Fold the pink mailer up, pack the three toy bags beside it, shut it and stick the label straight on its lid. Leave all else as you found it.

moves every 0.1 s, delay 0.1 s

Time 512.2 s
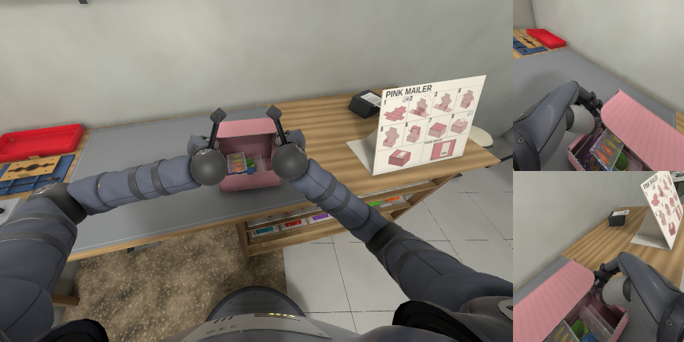C551 R517603359456565562582501557001t517538624i525558627m506552625r490541558l479540552e579614286 L469603355532565569591499458002t517460624i522441627m504446625r488446621l473449609e400586295 E497552

R500523492494495499500m500499499r500501499l500501499e511504490 L500525492494504499500
R500519495e509502493 L500520495
L501513499t498489496i498511496m500504499
Rr500501499
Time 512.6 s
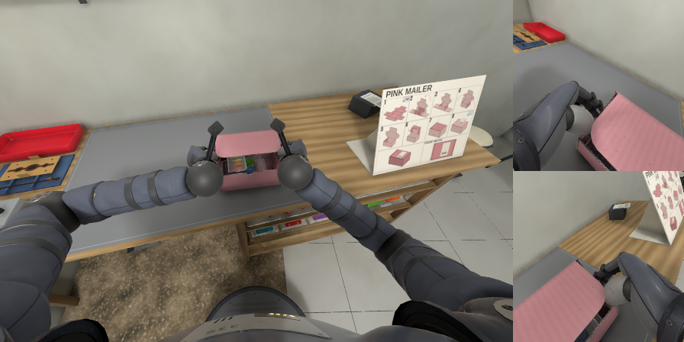C551 R518609356455567559581503559001t515538624i524557627m506552624r490542557l478541551e582615283 L468608352534567566590497457002t516462624i522442626m504447625r488446621l473449609e398588292 E497552

hold
R497504501t500513495 Lt500488496i499512496
Rt500506498i499493498m500499500 L503505500t499490497i500509497m501503499
R497503501498497500500t500499500i500501500m500501500r500499500 L503505498498500500500t499492497m501502499
R498503501498496500500t500499500i500502500m500502500 L503504497498498500500t499493498i499508498
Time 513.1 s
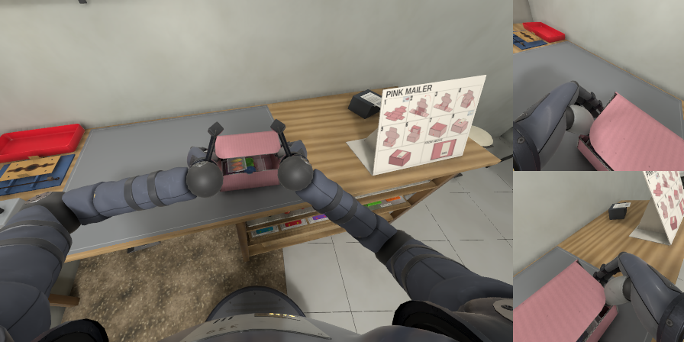C551 R518609356455567558581503559002t515538624i524557627m506552624r490542556l478541551e582615282 L468608352534567566590497457002t515462624i521442626m504447626r488446621l473449609e398588292 E497552

R498503501498496499500t500498500i499503500m500504500 L503503496498498501500
R499503501498496499500t500497500i499503500m500505500 L503503496498498501500t499494498
R499502501t500494500i500508500m500506501r500499502l500499501 L503503496498497500500i500508497
R503499496493495498500t500490500i500510499m500508501r500499504l501498502 L503502497498498500500t498495498i500507497
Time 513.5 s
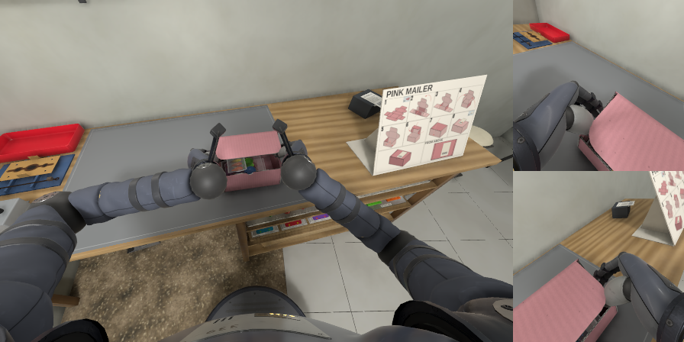C552 R518609356452568556578504562007t515536625i524561627m506555624r490541556l478541551e584615282 L468609350531568567592497461002t516462624i521442627m504447626r488446621l473449609e401589292 E497552

R508494488483491495500t500481499i500515497m500515501l500498505
R514491488482484494500t500474498i500516498m500520500r500500506 Lm500501499
R519491495488477497500t500476497i500510499m500516500r500500505 Li499507498
R524492502492473500500t500491499r500500504l501500502
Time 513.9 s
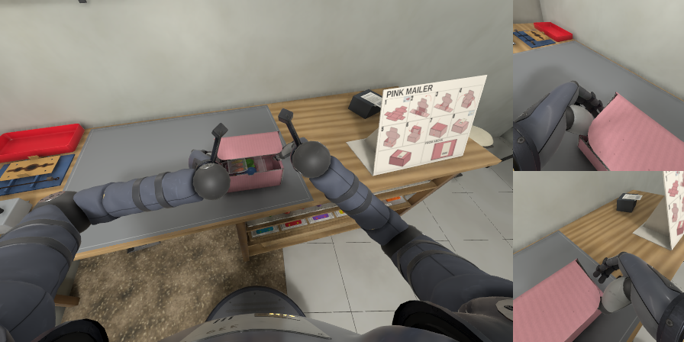C552 R522607351448579532566513574047t516513624i524578625m506574625r490540562l478539556e591610284 L469609349530568567593496463002t515463624i521443626m505448625r488446621l473449609e402590293 E497552

R526491505494472501500t499500501i500503500m500506500e540477493
R520488506496474499500t500496502i500511500m500512500r500500502l500500502e532476498 L500502500
R512485505499475497500t500492501i500513500m500514500l500500502
R502475503504479493500
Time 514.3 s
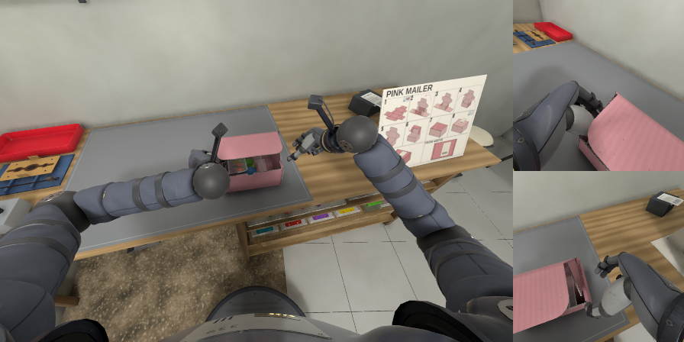C552 R530603352442581504534519592065t515506624i524586625m506586625r490540566l479539558e604600283 L469609349530568567593496463002t515463624i521443626m504448625r488446621l473449609e402590293 E497552

R494463501511483487500t500496500l500500502
R486455501515485483500t500499500
R481455501517486482500
R474467504510487483500
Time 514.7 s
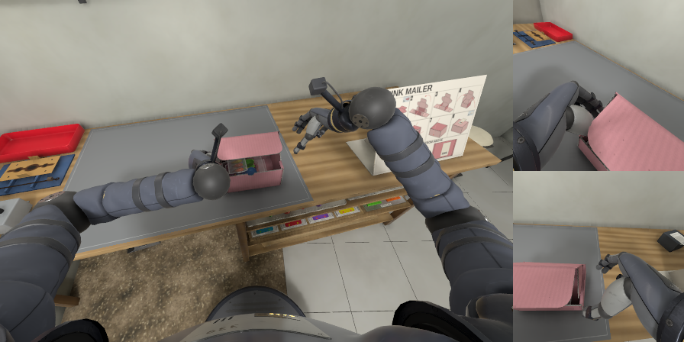C551 R528587353458591505510499599078t515500624i524593625m506594625r490540566l478539560e602590294 L469609349530568567593496463002t515463624i521443626m504448625r488446621l473449609e402590293 E497552

R466484508500489483500
R453496513491490483500
R439501517485491483500t500501500i500498500m500499500e439459544
R439503516482492483500t500506500i500494500m500495500e436454537
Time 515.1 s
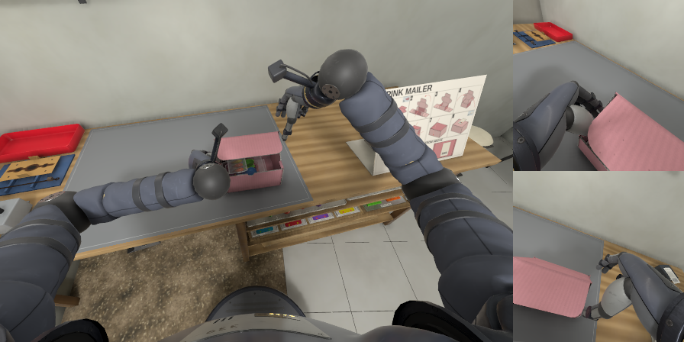C551 R512581357481598497493502600078t515500624i524593625m506594625r490540566l478539560e581577312 L469609349530568567593496463002t515463624i521443626m504448625r488446621l473449609e402590293 E497552

R452504514482492483500e443456525
R471509508487494488500t500502500i500498500m500499500e465467513
R489514502t500505500i500497500m500497500r500500499l501500499e493483504
R500522496499500500500t500501500i500500501m500498500r499500500l501500500e508501499
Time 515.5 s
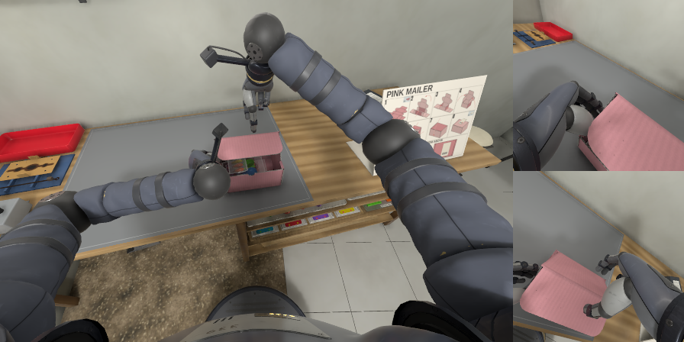C552 R496584360504597475486526596069t515505624i524588625m506590625r490540566l478539560e566563319 L469609349530568567593496463002t515463624i521444626m505448624r488446621l473449609e403590293 E497552

R503528492
R501524493i500501500
R500511497
R500502499r501500500
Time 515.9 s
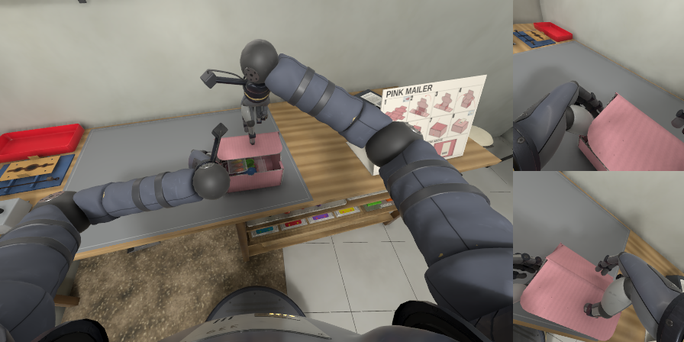C552 R496593358503597474486526596066t515506624i524588626m506588625r490540566l479539560e568567318 L469609349530568567593496463002t515463624i521444626m505448624r488446621l473449609e402590293 E497552

hold
Rt500501500i500499500m500499500 Li500505498
Rt500505500i500495500m500495500 L501502500t499497499i500502499
R501500499501500500500 L502502499t500501500i500499500
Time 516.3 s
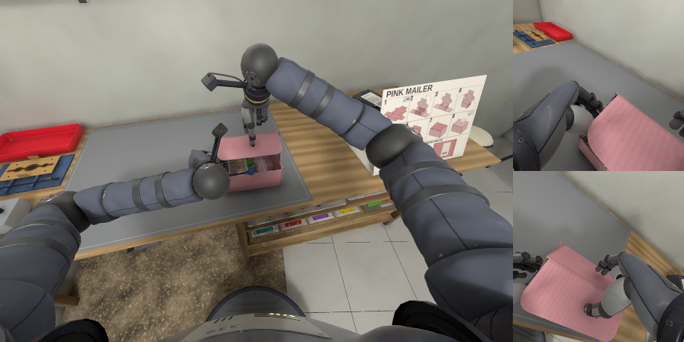C551 R496593358503597474486526596064t515507624i524586625m506586625r490540566l479539560e569567318 L469609349530568567593496463002t515463624i521443626m505448624r488446621l473449609e402590293 E497552

R501501498502499500500t500505500i500495500m500495500 L503503498t500502500i500499500m500498500r500498500l500498500
R502501498502499500500t500505500i500495500m500495500 L503502497t500503500i500498500m500496500r500496500l500496500
R502501498502499500500t500505500 L503501497500501500500t500504500i500497500m500495500r500495500l500495500
R502501498502499500500t500502500i500499500m500499500 L503501497t500506500i500494499m500492500r500494500l499492500
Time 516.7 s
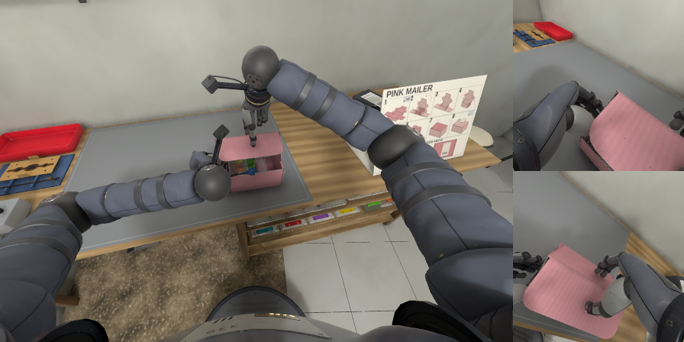C552 R496593357503597477485524596055t515511624i524581625m506581625r491540566l479539560e570568318 L470609348530569566593496462007t515465624i521441626m504445624r488443621l473446609e403590293 E497552

R501502497503500500500t501507500i500497500m500497500r500500499l500500499 L500498492493504500500t500510500i499491499m500489500r500491500l500490500e495494501
R501502497505500501500t501513499i500494500m500494499r500500497l500500497 L496492484483509500500t500520500i500485500m500483501r500488500l500484501e487487499
R500503497506500501500t501518498i499491499m500491498 L489488483483516500500t500523499i500484500m500485501r500485501l500483501e471482489
R500504497507500501500t501514498r500500497l501500497 L484489488491524499500t500517499m500486500r500488501l500485501e456479474
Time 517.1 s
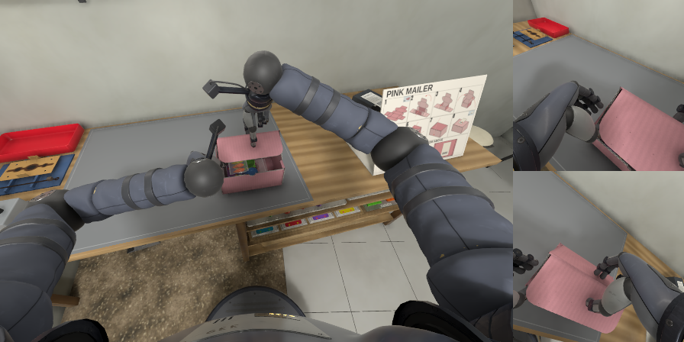C552 R497594356503598482484518597043t515518624i524576625m506577625r491540564l479539558e572568317 L469608343536577552588490455035t515480624i521429625m504431625r488432621l472432610e400588292 E497552

R500504496507500501500t500504500i500496500m500495500r499500497l501501497 L479491493497529498500t500504500m500492500r500490500l500489499e446475461
R500504496508500501500i500497500m500496500 L475491495498530498500t500497501
R500504496509500501500t499498500i500498500m500498500r500500497l500500498 L472490496498530499500t500495501
R501505497509500502500i500498500m500498500l500500499 L469491497499530499500
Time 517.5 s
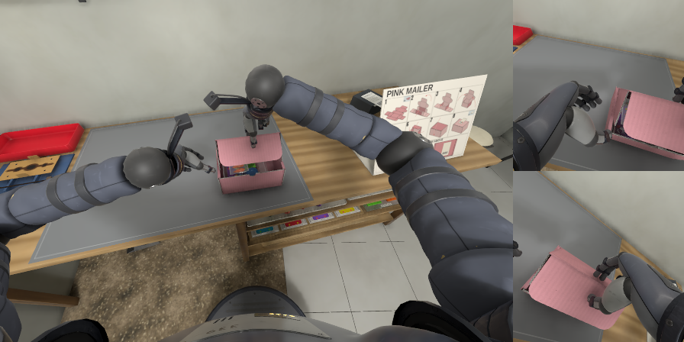C552 R497595355501600496484505599034t515523624i523572625m506573625r490540561l479540555e576571316 L460603339556579525558484420052t515487624i521420625m504420625r488420621l472418609e375574273 E497552

R501507496511500502500i500499500m500499500r500500499 L475493498500523498500
R501508496515500502500t500501500i500501500m500501500r500500501l500500501 L487496500
R501509496518500503500t501500500m500502500
R502510495518500503500t501497501i501500500m500500501r500500504l500500503e513511492 L501500501500500500500
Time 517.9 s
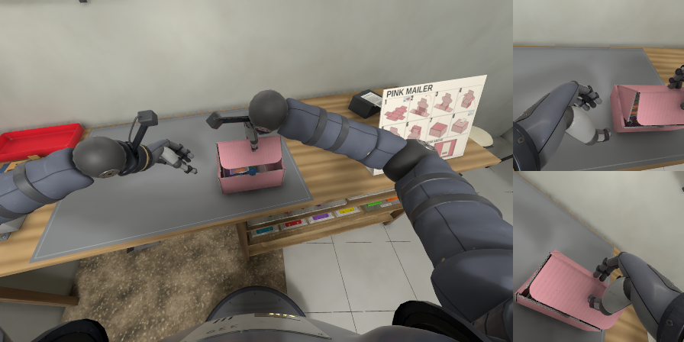C551 R497597354498599516484484597035t515523623i523572625m506573625r490540561l479540555e580575313 L453601338561578513541483410051t515486624i521420625m504420625r488420621l472418609e368568262 E497552

R502511495518500503500t501500500i500499500m500499500r500500505l500499505e512510492
R501511495518500503500t500505500i500496500m500497500r500500503l500500503
R501512495518500503500i500497500r500501499l501500500
R501512495517500503500t500505500m500497500 L500501501
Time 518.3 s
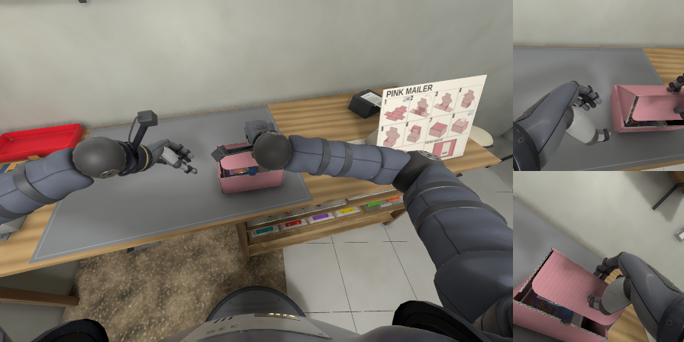C551 R497601353494592538485461591033t515523623i523571625m506572625r490540565l478539559e584579311 L453601338561578513541483410051t515486624i521420625m504420625r488420621l472418609e368568262 E497552

R501512495515500502500t501505499i500497499m500497499l500500498
R501513494512500502500i500497499m500497499r500500498
R501513495510500502500t500501500i500499500m500499500r500500499
R501513495509500501500t500499500i500501500m500501500r500500501l500500501
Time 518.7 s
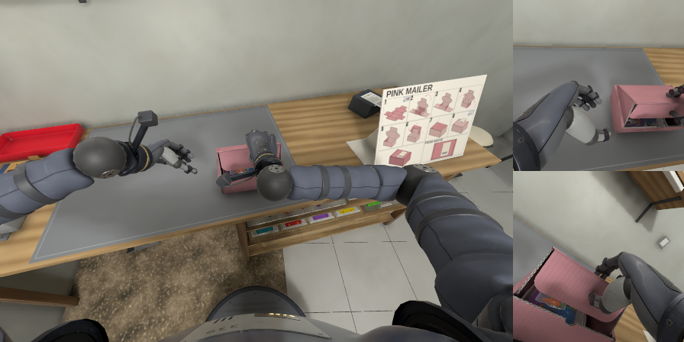C551 R498605351491581558487442580029t515526623i524570625m506570625r491541562l478539556e587586306 L453602338561578513541483410051t515486624i521420625m504420625r488420621l472418609e368568262 E497552

R500512495508500501500t500498500
R500512495507500501500t500499500i500501500m500501500e501507495
R501510497505500501500
hold
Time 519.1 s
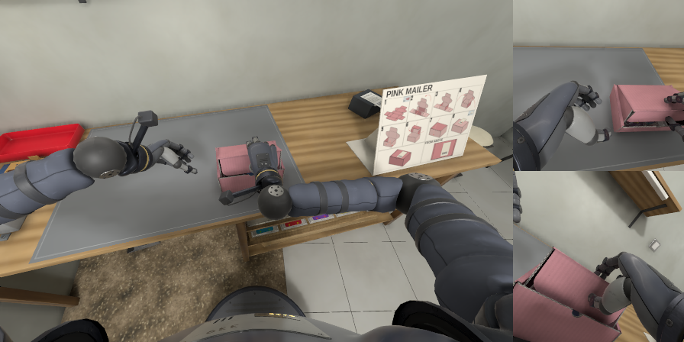C551 R498609349489575565488434574033t515524623i524572625m506572625r490541563l478539557e587590304 L453602338561578513541483410051t515486624i521420625m504420625r488420621l472418609e368568262 E497552

hold
R500501501499500499500t500499500i500500501m500501500
R501502500495500499500t500488501i500510500m500510500r500500501l501500501
R503501498491500499500t500484501i500513500m500513500r500500502
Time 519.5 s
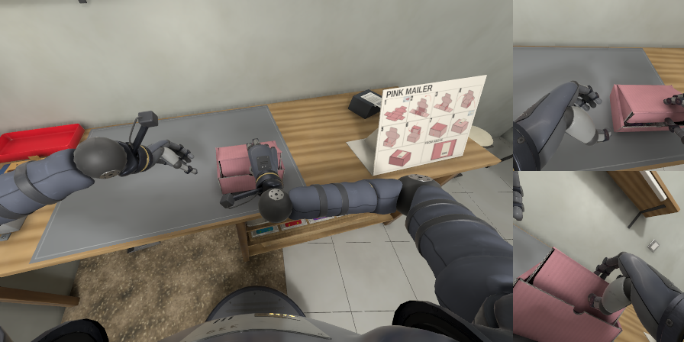C551 R498609348490576564488435575038t515522623i524575626m506575625r491541564l479539558e588590304 L453602338561578513541483410051t515486624i521420625m504420625r488420621l472418609e368568262 E497552

R504501497490499498500t500483501i499513499m500513500l500500501
R503500496489499498500t500495500i500502500m500502500l500500501
R502500496487499498500t500497500i500502500m500502500
R501500496485500497500r500499501e498490507
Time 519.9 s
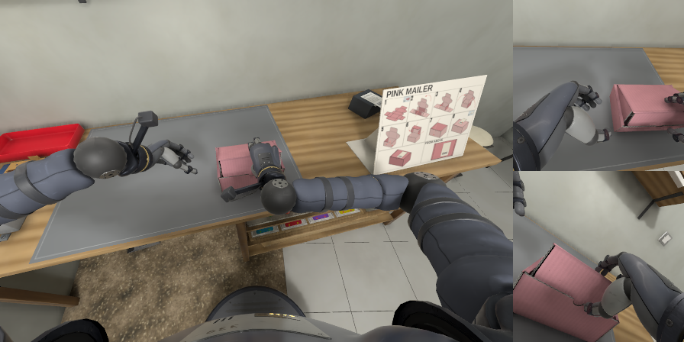C552 R499610346491586550485449585062t515508624i524585625m506586625r491541565l479539559e589588304 L453602338561578513541483410051t515486624i521420625m504420625r488420621l472418609e368568262 E497552

R501502495482500496500t500499500e496489508
R501503495480500496500m500499500e495490508
R501507495481500497500i500498500m500498500
R501510495484500497500i500497500m500497500
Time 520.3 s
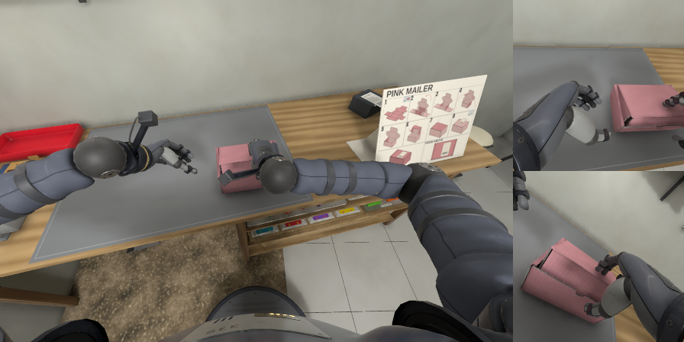C552 R500611343496597526483474595065t515507624i524588625m506588625r491540566l479539559e587583307 L453602338561578513541483410051t515486624i521420625m504420625r488420621l472418609e368568262 E497552

R500508496490500498500
Rm500496500
Ri500500501m500496501
R500501500i500501500
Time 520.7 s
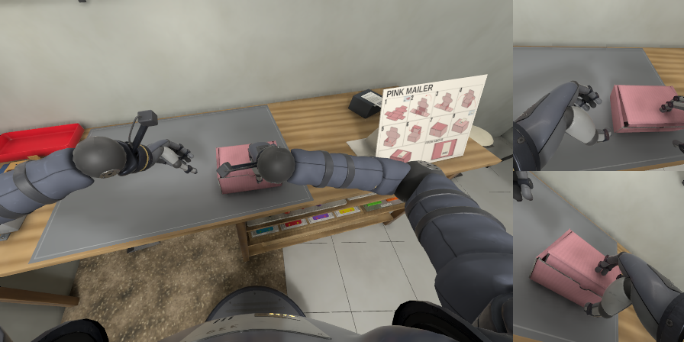C552 R500613342497598517483483597064t515507624i524586625m506588625r491540566l479539559e586583308 L453602338561578513541483410051t515486624i521420625m504420625r488420621l472418609e368568262 E497552

R500502500m500496501
R500504500m500496500
R500506499m500496500
R500507499i500499500
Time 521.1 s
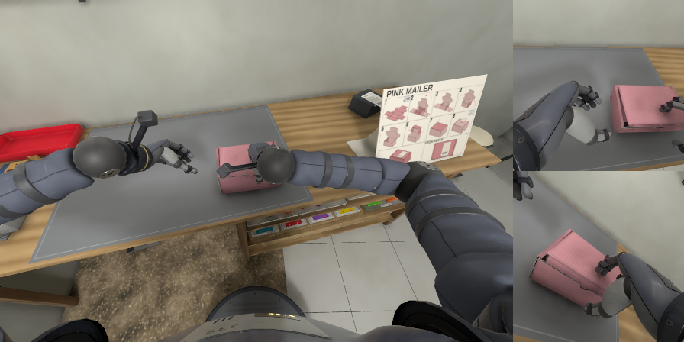C552 R500614342498598517483483597064t515507624i524587625m506586626r491540566l479539559e586584307 L453602338561578513541483410051t515486624i521420625m504420625r488420621l472418609e368568262 E497552

R501507499m500496499
R501507499
R500506499
R500506499
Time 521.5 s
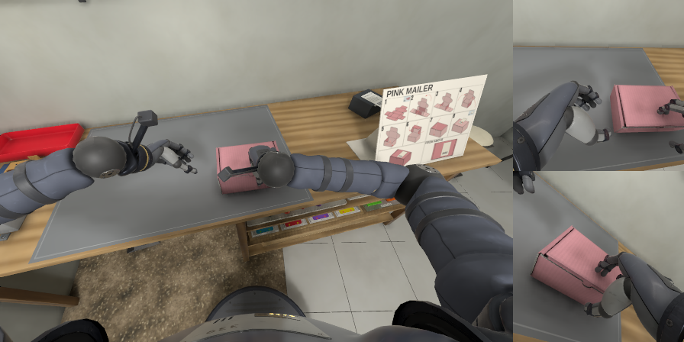C552 R500617342497598517483483597063t515507624i524586625m506585625r491540566l479539559e586585307 L453602338561578513541483410051t515486624i521420625m504420625r488420621l472418609e368568262 E497552

R500506499m500498500
R500507499m500499500
hold
hold
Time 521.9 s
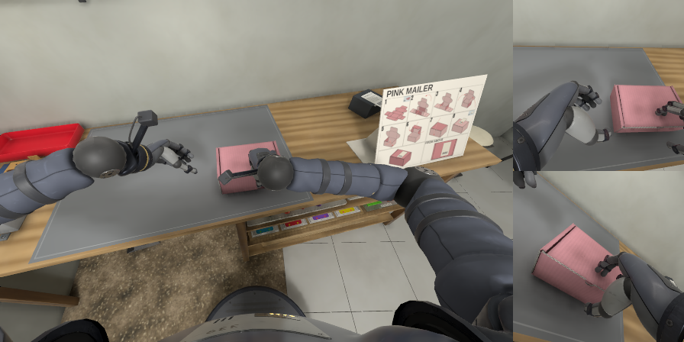C551 R500619342497598518483482597063t515507624i524586625m506585625r491540566l479539559e586586306 L453602338561578513541483410051t515486624i521420625m504420625r488420621l472418609e368568262 E497552

Rm500499501
R500502500
hold
R501493499m500500501 L494489498499505507500
R502481498 L485474494498511515500
R503474498m500501500e501486506 L481463491497514520500
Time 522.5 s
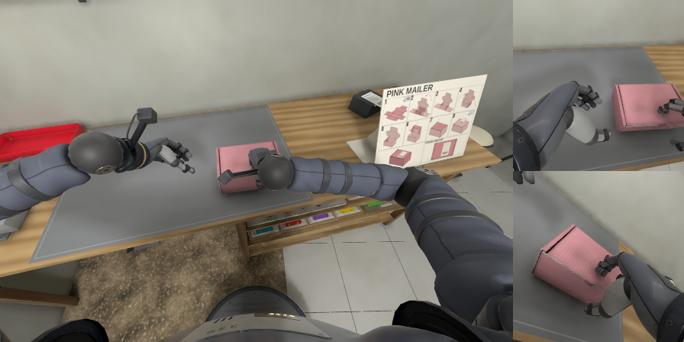C552 R500615341498598517483483597063t515507624i524586625m506585626r491540566l479539559e587585306 L450597336553584508536486408051t515486624i521420625m504420625r488420621l472418609e368565262 E497552

R503475498t500502500i500498500m500498499e502485506 L480462488497515522500
R505480499503497504500t500510500i500490500m500489499 L480462488498515523500
R508486501507493509500t500503500i500496500m500495500 L480463489499515523500
R514489502510490512500t500506500i500497500m500498500r499500499 L481463489501515523500
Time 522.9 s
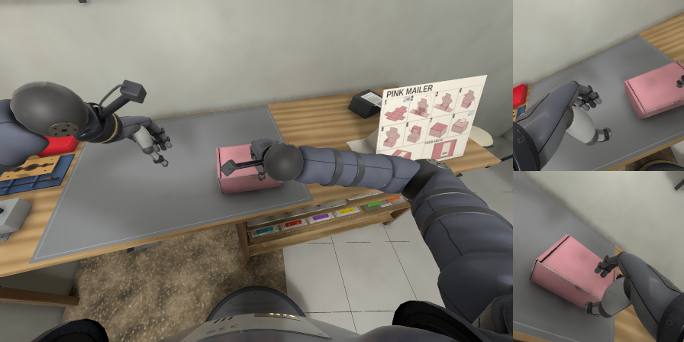C552 R502608341493598520481479596052t515512624i524580625m506579625r491540566l479539559e589581307 L441583332528596498521492403051t515486624i521420625m504420625r488420621l472418609e368558265 E497552

R519490502511489512500t500503500i500496500m500497500r499500500 L482463488502514523500
R524491502511489513500t500504500m500495500 L481463487502514523500
R529492504511489513500t500504500i500495500 L480463487503514523500e501480502
R534493506512489513500t500504500i500497500 L485474491502510517500
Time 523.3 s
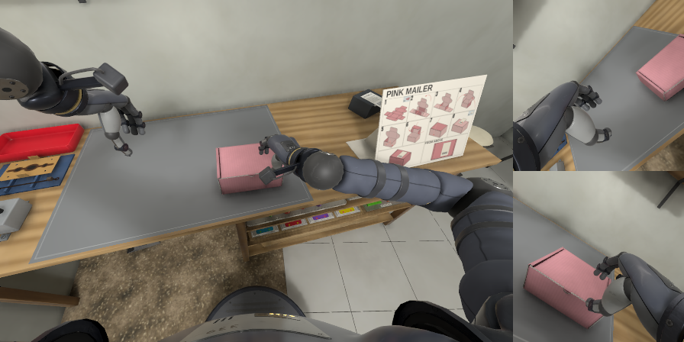C552 R511603343469589533471458586043t515516624i524575625m506574625r490540566l479539559e613580290 L430566326489599499499499400051t515486624i521420625m504420625r488420621l472418609e369549268 E497552

R538493508512489514500t500506499i500497499m500497499r500501499 L493489496
R542494510511488514500t499500500i500499500m500499500r500501500
R545495511511488513500t500502500i500498500m500498500
R543496510510490512500t500499501i500501501m500501501
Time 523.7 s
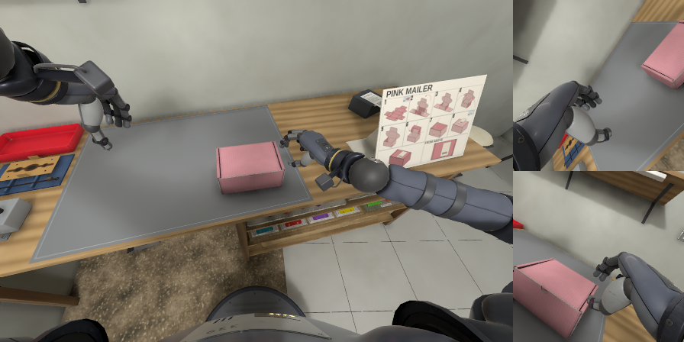C552 R528600347447574541468438572038t515520624i524573625m506573625r490540566l479539559e629574268 L428563325483599500495500400051t515486624i521420625m504420625r488420621l472418609e369547268 E497552

R538498508508491510500m500501500
R534499508507492508500i500501500
R538499510507492509500
R550500514509491511500e493530479
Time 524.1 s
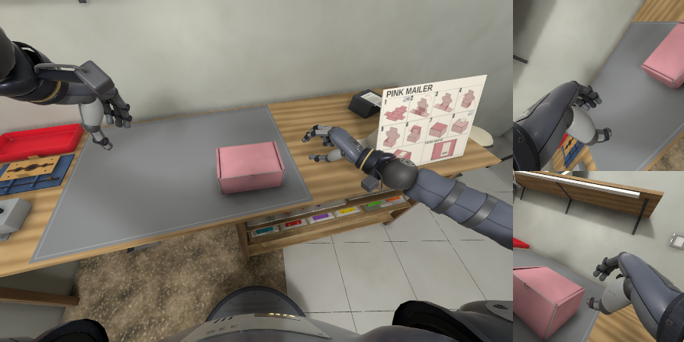C552 R544598351433562541469427560039t515520625i524574625m506574625r490541566l479539559e632579255 L428563325483599500496500400051t515486624i521420625m504420625r488420621l472418609e369547268 E497552

R562500517511490513500e489530489
R569500519511489513500e487525504
R557500516510491511500
R529500508505495506500
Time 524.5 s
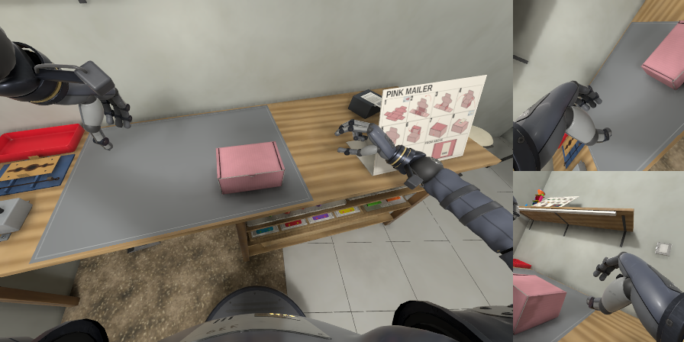C552 R570598358418543538475414544039t515520625i524574625m506574625r490541566l479539559e627590254 L428563325483599500496500400051t515486624i521420625m504420625r488420621l472418609e368547268 E497552

hold
hold
hold
hold
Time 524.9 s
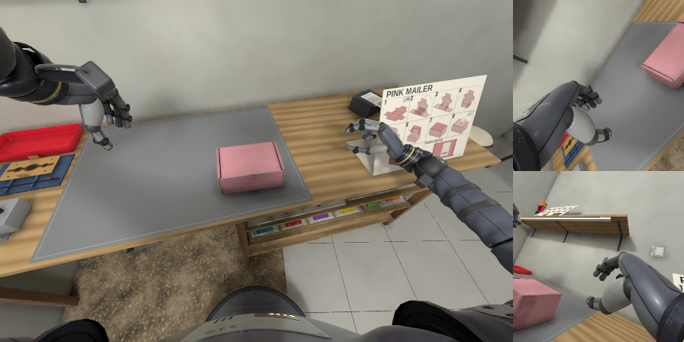C551 R572598358417541538476413543039t515520625i524574625m506574625r490541566l479539559e627590255 L428563325483599500496500400051t515486624i521420625m504420625r488420621l472418609e369547268 E497552

L501500500
R499499501 L501500500
hold
hold
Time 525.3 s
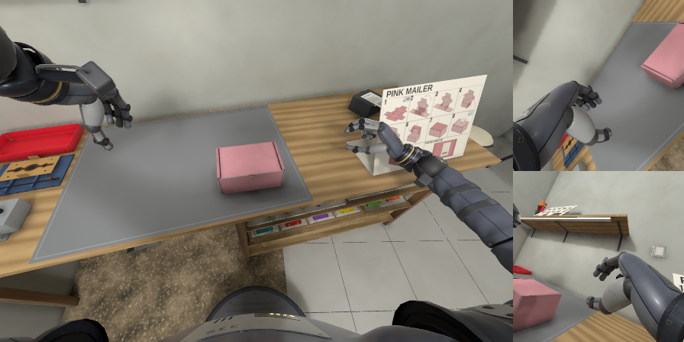C552 R571598359417541538476413543039t515520625i524574625m506574625r490541566l479539559e626590255 L428563325483599500496500400051t515486624i521420625m504420625r488420621l472418609e369547268 E497552

hold
B500500499
B500500494
B500500487
B500500479
R501500500 B500500472
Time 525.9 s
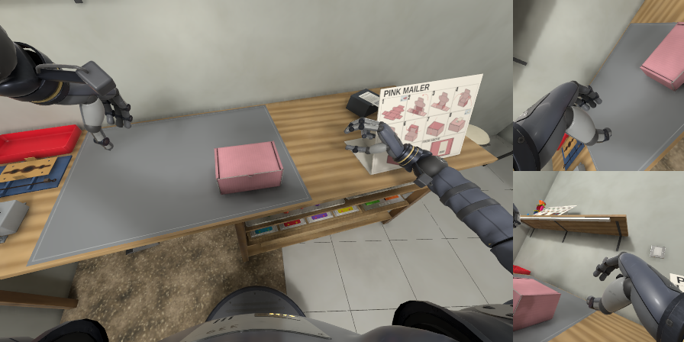C552 R571598359417541538476413543039t515520625i524574625m506574625r490541566l479539559e627590256 L428563325483599500496500400051t515486624i521420625m504420625r488420621l472418609e369547268 E497552

L501500500 B500500464
R501500499 L501500500 B500500458
R501500499 B500500452
L501499500 B500500446
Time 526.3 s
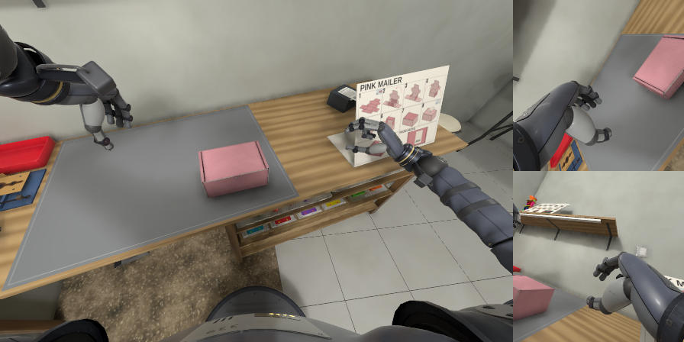C552 R572598358417541538476413543039t515520625i524574625m506574625r490541566l479539559e626590255 L429563325483599500496500400051t515486624i521420625m504420625r488420621l472418609e369547268 E497552

R501500500 B500500440
B500500435
L501500500 B500500431
B500500426
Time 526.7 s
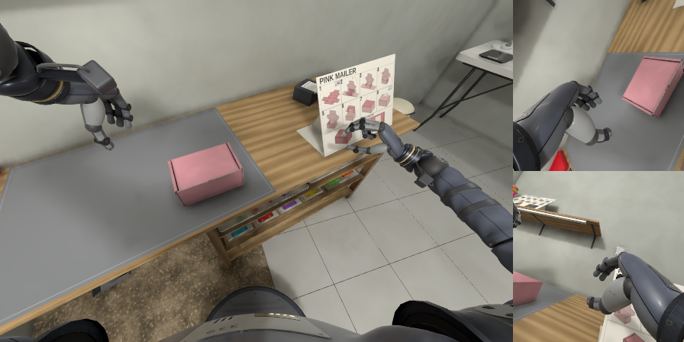C552 R572598358417541538476413543039t515520625i524574625m506574625r490541566l479539559e626590255 L429563325483599500496499400051t515486624i521420625m504420625r488420621l472418609e369547268 E497552

B500500423
R501500499 L500500500 B500500420
B500500418
B500500415
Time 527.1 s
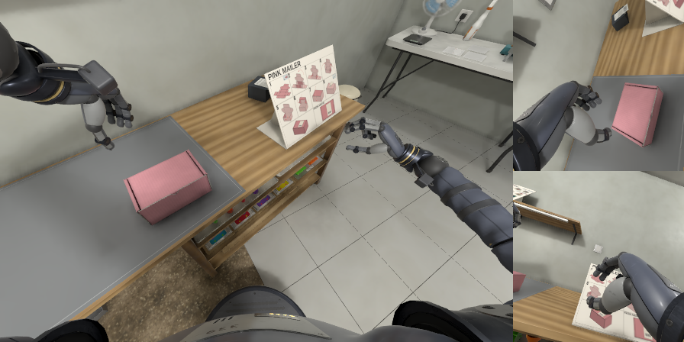C552 R572598358417541537476413543039t515520625i524574625m506574625r490541566l479539559e626590255 L429563325483599500496499400051t515486624i521420625m504420625r488420621l472418609e369547268 E497552

B500500414
B500500414
B500500415
B500500415
